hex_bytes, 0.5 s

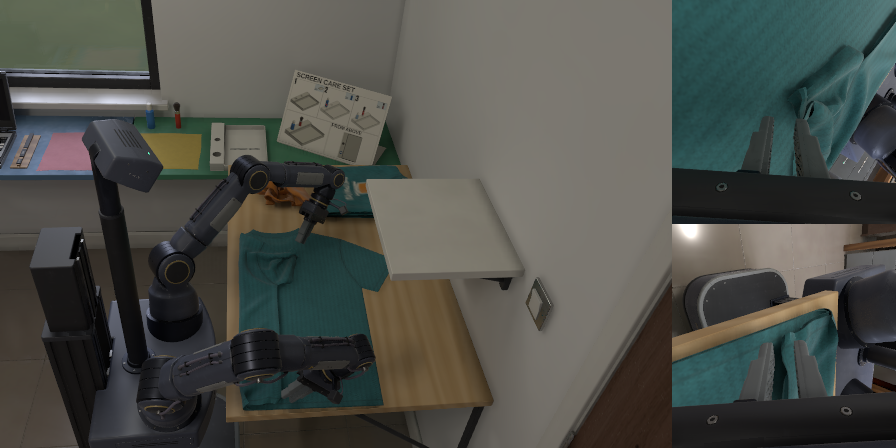R 2 1331 899, -69 72 -9, -71 -70 -9, 18. L 5 1328 1481, -37 73 -57, -41 -68 -61, 18. Base. Camera 2172, 6 64 76, 100 -9 0

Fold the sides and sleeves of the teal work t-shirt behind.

7F6761661A097FF802BBD91B81A6E9A336B7A72BC8800800800
